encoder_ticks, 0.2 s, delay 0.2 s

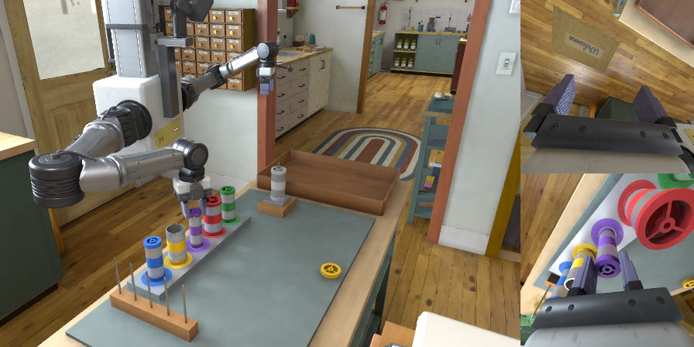R joints 95 83 -100 142 -93 86 -69, 308 -339 965, 0 0 -100, 78 62 0, 37. L joints -7 89 34 113 100 -115 24, 345 517 1135, 0 0 -100, 0 -100 0, 94. Torso joints 460. Base. Camera 698 -1266 1513, -19 90 -40, 98 21 0
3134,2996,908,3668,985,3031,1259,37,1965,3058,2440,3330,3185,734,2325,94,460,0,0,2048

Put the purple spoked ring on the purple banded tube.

3127,2995,905,3667,977,3025,1259,51,1965,3058,2440,3329,3185,734,2325,94,460,0,0,2048
